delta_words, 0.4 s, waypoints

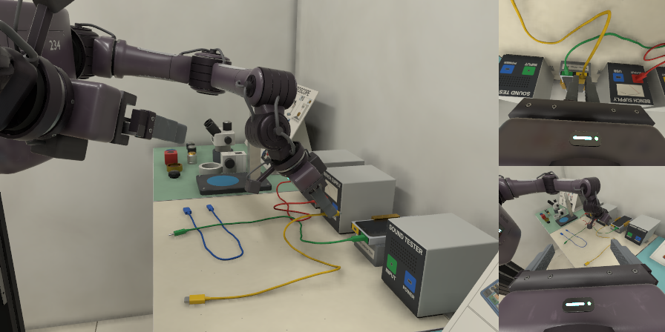R -133 96 463, 33 34 88, 93 7 -37, 110. L 158 330 779, 60 79 13, -21 -1 98, 12. Base. Camera 433, 0 30 96, 100 0 0

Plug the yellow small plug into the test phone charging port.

R right 0 tipaway 0 L right 6 down 1 away 2 tipaway 0 close 12 B500500500
